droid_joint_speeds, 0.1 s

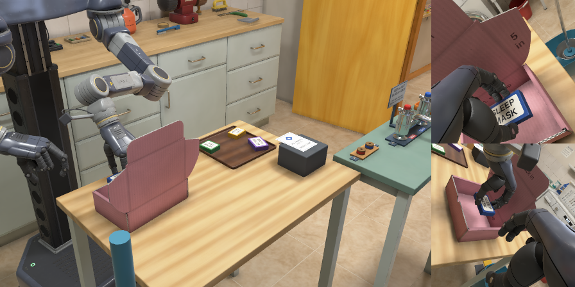R joints 82 45 -56 104 84 -87 -42, 438 -302 163, 18 19 -97, 67 70 26, 57, tips 15 10 124, 24 83 125, 6 82 125, -10 40 66, -21 39 60. L joints -14 65 -64 70 22 -89 67, 522 -146 115, 0 0 -100, -100 7 0, 40, tips 15 -18 124, 23 -73 125, 6 -73 125, -10 -43 56, -22 -41 51. Torso joints 558. Base. Camera 1305 -756 741, -53 70 -48, 79 61 1

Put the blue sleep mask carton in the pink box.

[0.00, 0.00, 0.00, 0.00, 0.00, 0.00, 0.00, 0.41, 0.000, 0.000, 0.000, 0.000, 0.000, 0.000, 0.000, 0.000, 0.000, 0.000, 0.000, 0.000, 0.000, 0.000, 0.000, -0.01, -0.06, -0.01, -0.21, -0.04, 0.22, -0.05, 0.74, 0.000, 0.000, 0.000, 0.000, 0.000, 0.000, 0.000, 0.000, 0.000, 0.000, 0.000, 0.000, 0.000, 0.000, 0.000, -0.001, 0.000, 0.000, 0.00]
